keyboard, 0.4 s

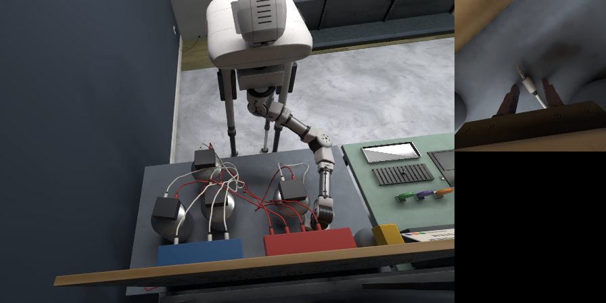R 312 1156 212, -7 98 -21, -95 0 32, 46. Base. Camera 1910, -8 84 54, 100 9 0

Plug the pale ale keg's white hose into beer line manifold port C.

> a1 x46
